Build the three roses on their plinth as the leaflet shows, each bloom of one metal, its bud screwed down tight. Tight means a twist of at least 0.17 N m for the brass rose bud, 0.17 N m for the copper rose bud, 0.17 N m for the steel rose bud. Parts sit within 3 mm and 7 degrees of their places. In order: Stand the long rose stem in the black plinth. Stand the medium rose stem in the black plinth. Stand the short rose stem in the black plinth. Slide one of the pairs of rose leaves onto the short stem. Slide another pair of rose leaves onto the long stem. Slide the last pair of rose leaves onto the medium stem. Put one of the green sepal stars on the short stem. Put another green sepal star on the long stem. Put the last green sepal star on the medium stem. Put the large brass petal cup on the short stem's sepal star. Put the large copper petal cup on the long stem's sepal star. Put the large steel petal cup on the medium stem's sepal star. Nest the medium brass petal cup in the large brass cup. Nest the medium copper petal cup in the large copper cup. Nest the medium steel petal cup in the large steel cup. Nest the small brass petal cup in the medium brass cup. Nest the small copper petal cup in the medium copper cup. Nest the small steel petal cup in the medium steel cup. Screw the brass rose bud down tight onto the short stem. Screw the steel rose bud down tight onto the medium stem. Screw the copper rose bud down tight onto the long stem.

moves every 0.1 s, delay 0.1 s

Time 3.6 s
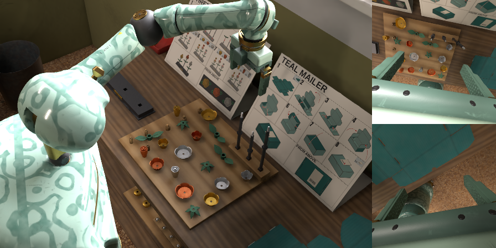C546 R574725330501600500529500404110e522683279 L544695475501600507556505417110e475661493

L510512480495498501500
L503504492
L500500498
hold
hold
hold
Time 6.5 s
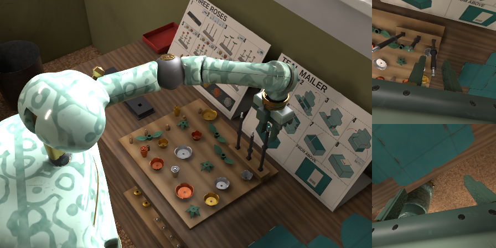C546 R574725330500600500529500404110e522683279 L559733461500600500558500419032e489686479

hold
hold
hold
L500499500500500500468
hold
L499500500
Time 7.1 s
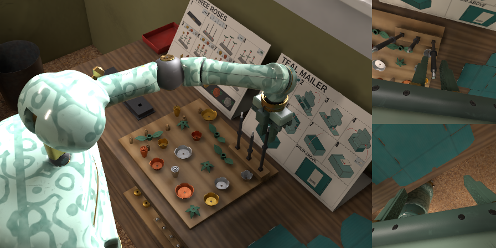C546 R574725330500600500529500404110e522683279 L559734461500600500558499419011e489687479

hold
L499493500
L500482500
L497474500
L492475500
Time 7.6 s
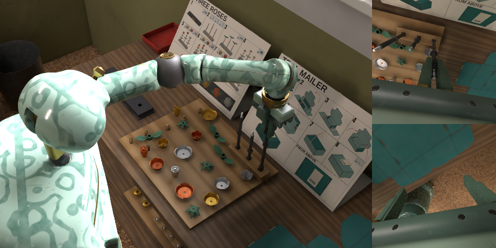C546 R574725330500600500529500404110e522683279 L559729461500600500558499419010e489685479

L483477503
L470476507e482491526
L460476513
L455477518
L454480523
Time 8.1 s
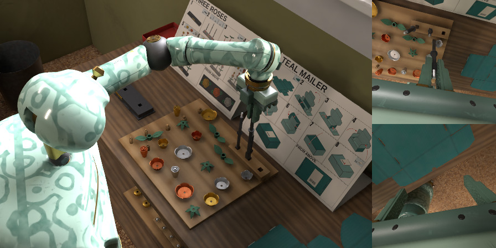C546 R574725330500600500529500404110e522683279 L545717465501600500558499419010e481679490

L455482526
L456485529
L456487531
L457490533
L458491535
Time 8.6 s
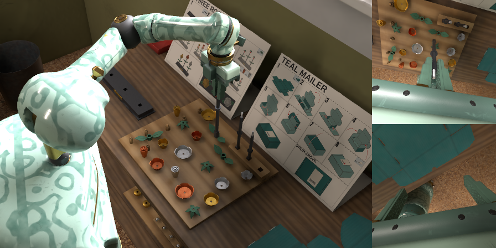C546 R574725330500600500529500404110e522683279 L521709480501600500558499419010e460674507

L459493536e455503517
L460495537e458505513
L460498539
L461499539
L461501539
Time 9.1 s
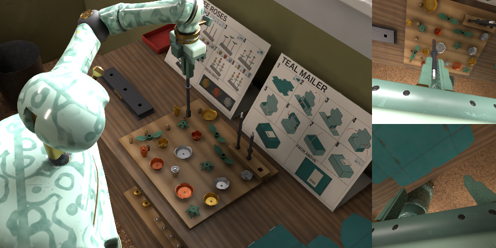C546 R574725330500600500529500404110e522683279 L500706500501600499558499419010e436675516

L462502539
L463503540
L463505541
L463507540
L463509540
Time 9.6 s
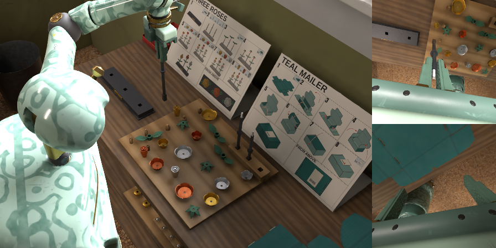C546 R574725330500600500529500404110e522683279 L480708521501600499558499419010e414678517

L463510539
L464511538
L464513537501499501500
L464515537
L464517535
